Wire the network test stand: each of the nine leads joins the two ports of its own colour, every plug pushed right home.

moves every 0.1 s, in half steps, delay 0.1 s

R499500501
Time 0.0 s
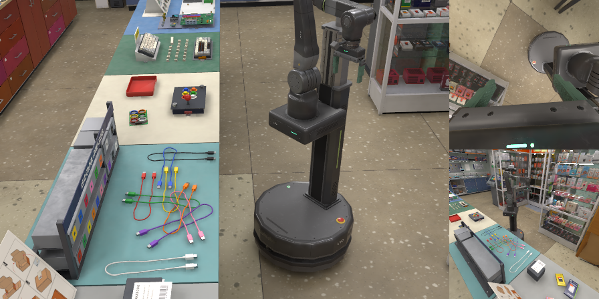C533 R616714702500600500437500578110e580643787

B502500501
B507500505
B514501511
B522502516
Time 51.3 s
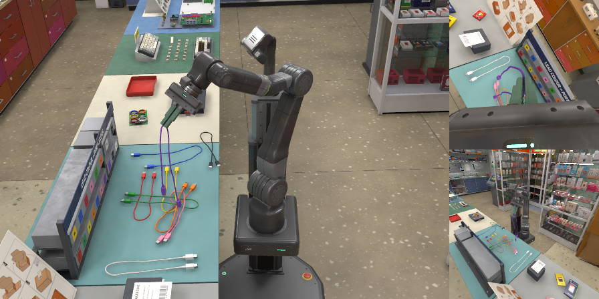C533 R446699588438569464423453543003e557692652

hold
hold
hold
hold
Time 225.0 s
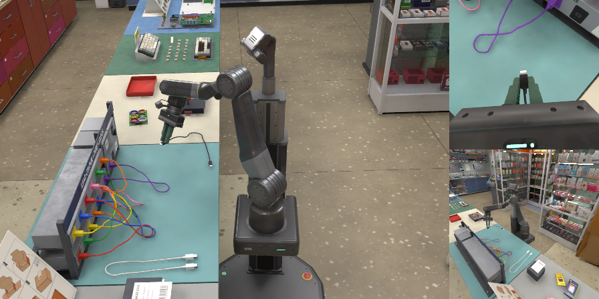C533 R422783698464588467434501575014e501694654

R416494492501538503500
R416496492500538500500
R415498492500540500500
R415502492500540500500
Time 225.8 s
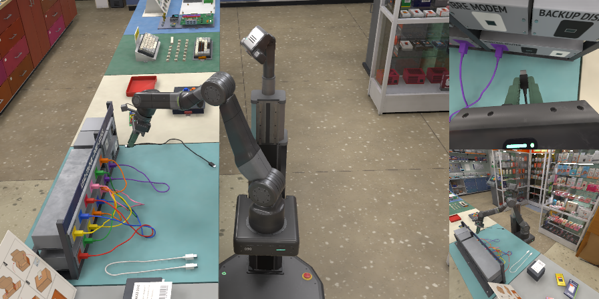C533 R386786696452587492485500599015e485700651

R465548499502522501500
R478538497502510501500
R490520497
R499506497
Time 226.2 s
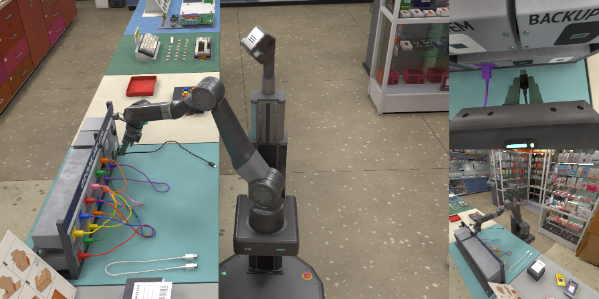C533 R378795696452588500499500600015e479704652

hold
hold
R496498499
R490498499
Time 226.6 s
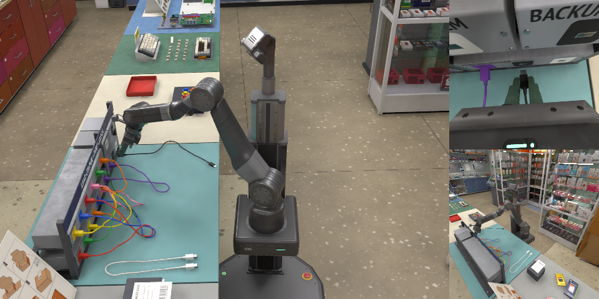C533 R378795696452588500499500600015e478704652

R488498498
R489496496
R489496496
R486498498
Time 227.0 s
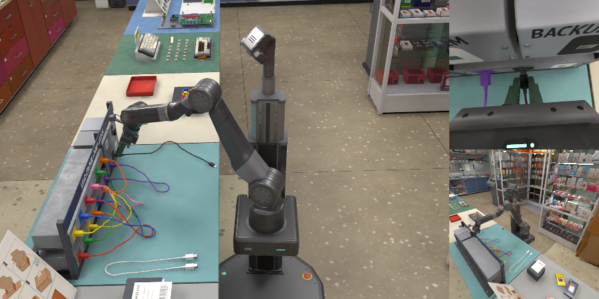C533 R375795696452588500499500600015e476705652

R484500499499502502500
R480502498498502506500
R478506497499500508500
R474508496501500509500
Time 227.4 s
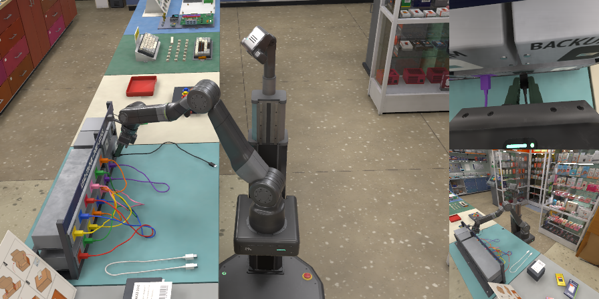C533 R374795696451587499499501600015e475706652

R477504499
R484500499500500500500
R492498499
R501498498501500503500
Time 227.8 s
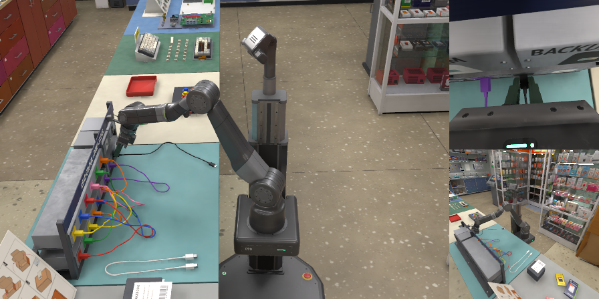C533 R373795696452588499499501600014e474707652

R503498499501500503500
hold
hold
R501498496500500500513
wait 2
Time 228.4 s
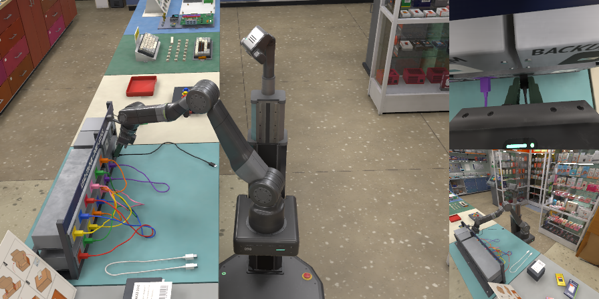C533 R373795696452588500499500600014e475706652

hold
hold
hold
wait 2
R511484499500500500505
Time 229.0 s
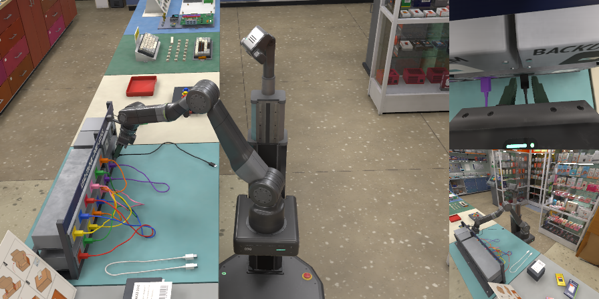C533 R373795695452588500499500600027e475706652

R521468498500496500500
R539452498501482503500
R555450499500466500500
R576462499500452500500
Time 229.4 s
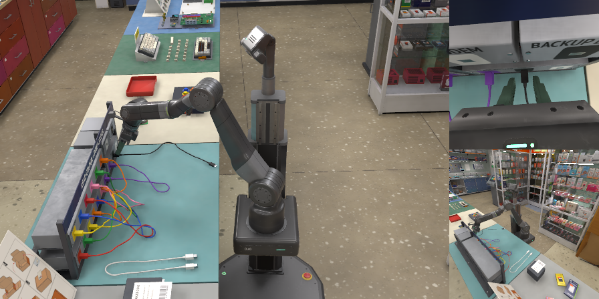C533 R379788695451587496491500600032e482702652

R591482498500442500500
R602498495500436500500
R607506494500432500500
R609510495498430499500
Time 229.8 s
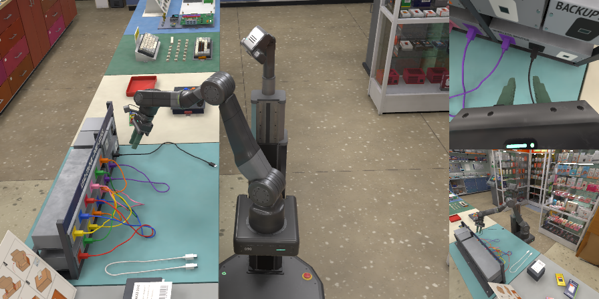C533 R398785695457587476450499587032e492698655

R611514496498430499500
R613514496500430500500
R613512496500430500500
R613512496499430497500
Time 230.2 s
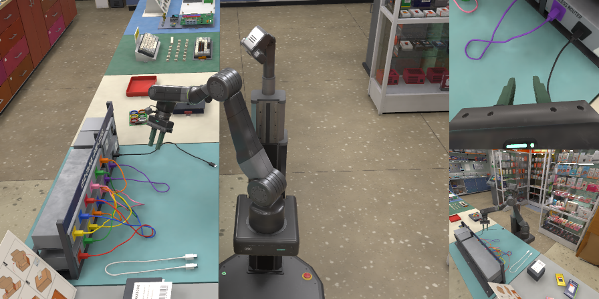C533 R421788695474587458414499552032e496697659

R613514496499428497500
R611514496501428498500
R611512496501430498500
R613512496501430498500
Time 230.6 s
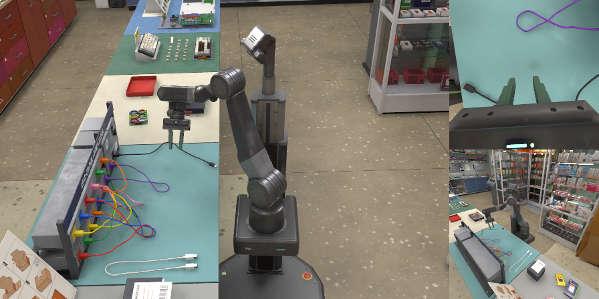C533 R444791694498587450400499503032e499696659

R613514496501430498500
R606514496501432498500
R595514497501440498500
R571516495501456498500
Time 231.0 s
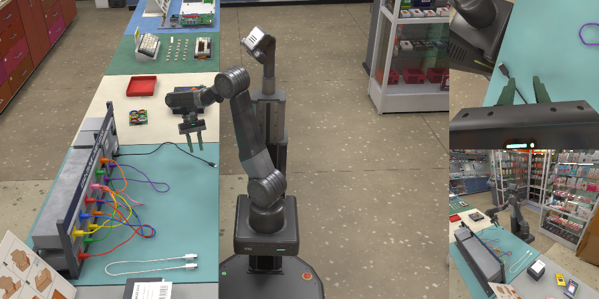C533 R466794694522587455411499455032e503694657

R546518494501472498500
R523512495501486498500
hold
hold
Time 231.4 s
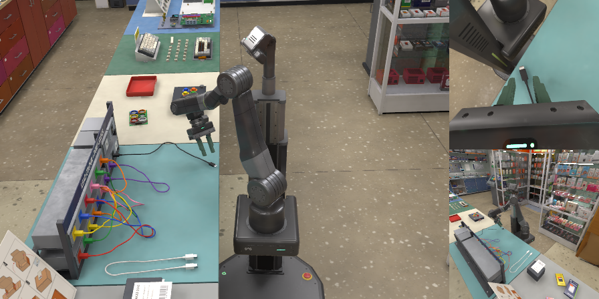C533 R475797693530587460420500440032e504694656

hold
R504512493
R509524490
R513532487500498500500
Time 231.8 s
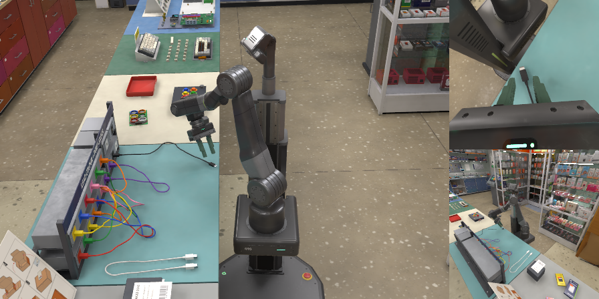C533 R475799692530586460420500440032e503694656

R513536487
R511534487
R508528488
R505516491
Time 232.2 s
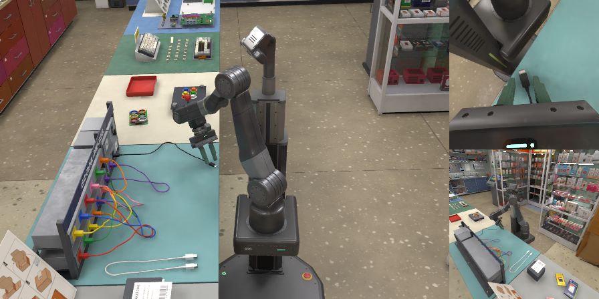C533 R477806690531586460421500439032e502695657

hold
R503498499
hold
R503498499500500500467
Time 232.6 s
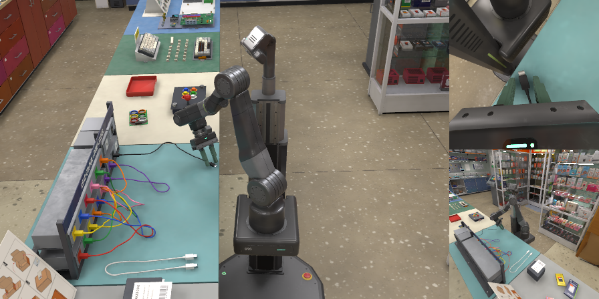C533 R477807690531586460421500439032e501695657

hold
hold
hold
hold
hold
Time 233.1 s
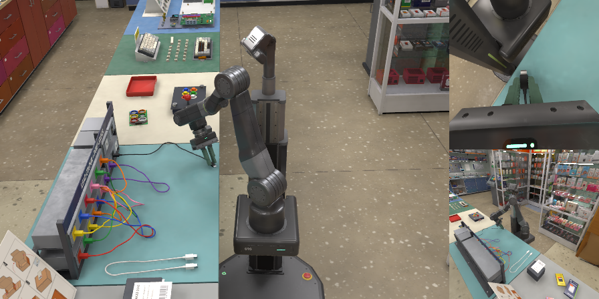C533 R478807690531586460421500439015e501695657

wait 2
R496482505
R490462512500504500500
R483436520500520500500
R474420527500540500500
R457414530500556500500
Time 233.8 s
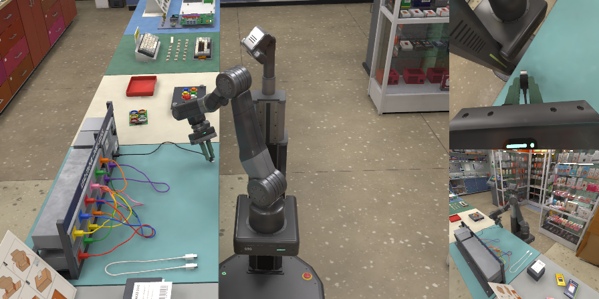C533 R475797693527586457415500447015e505694656

R434420529500564500500
R410436524500568500500
R395456521500570500500
R388468516499572502500
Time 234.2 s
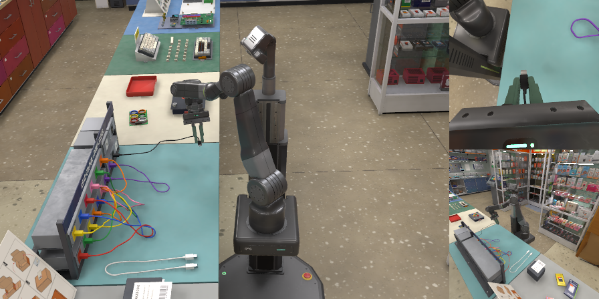C533 R459782699505587450400501492015e505694659

R384474515501572503500
R384476513501570503500
R383478513499570502500
R382478515500570500500
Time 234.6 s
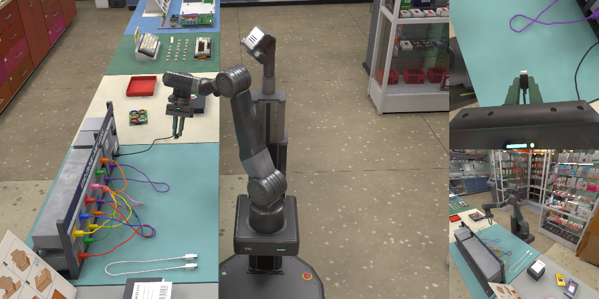C533 R434777703479587455409500542015e501696660

R382478515502570501500
R384478513502570501500
R386476514501570503500
R386478514501570503500
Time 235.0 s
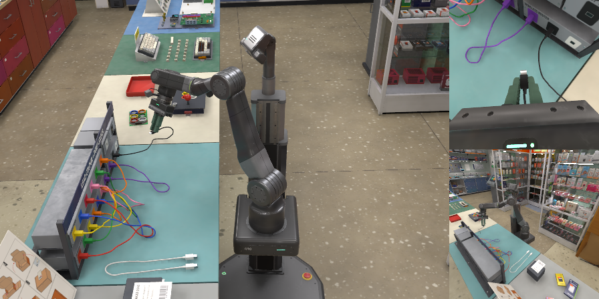C533 R409772706460587470442501581015e495697658

R389480513502568501500
R391486511502566501500
R402496511502558501500
R429510507502538501500
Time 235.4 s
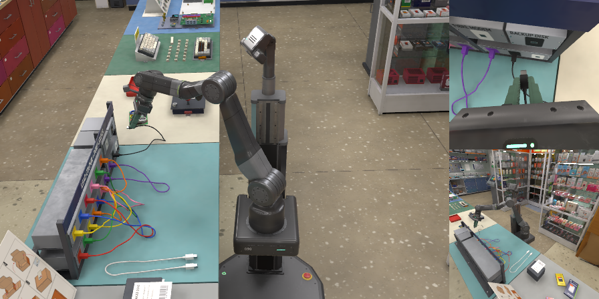C533 R386768710451587493486501599014e485701656

R458522501502518501500
R484518499
hold
R501500498
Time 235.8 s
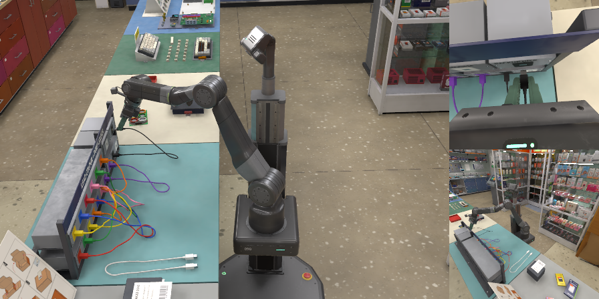C533 R378772710451587499499500600014e481703657

R501500498
hold
hold
hold
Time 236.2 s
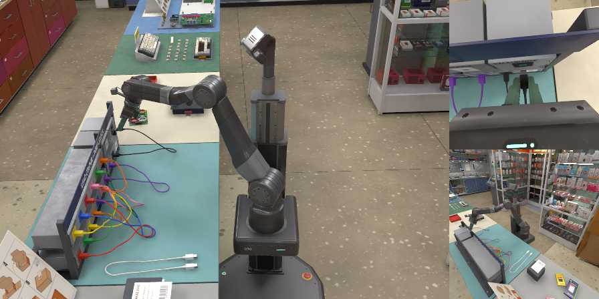C533 R378772710451587499499500600014e481704657

R497498497
R492498498
R488500498
R488498498
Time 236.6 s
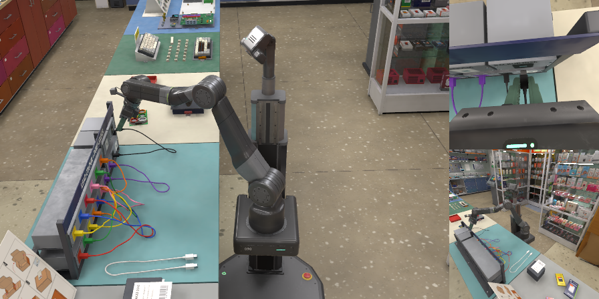C533 R376772710451587499499500600014e480705657

R488498498501500503500
R486498498
R484500497
R480502498499500504500
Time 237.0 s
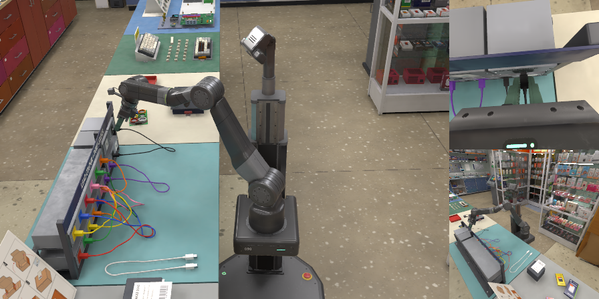C533 R374772710451587500499500600014e478706657

R478506497500502506500
R478510497501502509500
R480506498501500504500
R481502500
